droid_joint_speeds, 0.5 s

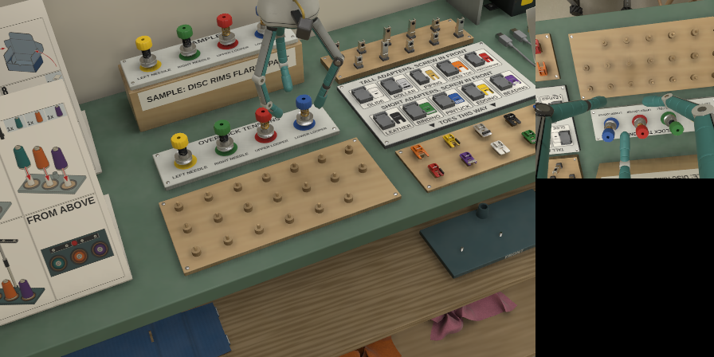R joints 0 144 -73 108 -13 38 142, 205 -656 128, 0 0 -100, 88 -47 0, 59, tips 0 -36 200, 31 18 200, -31 18 199. Torso joints 350. Base. Camera 368 112 732, -10 -71 -70, -97 22 -9

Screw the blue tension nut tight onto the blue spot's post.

done
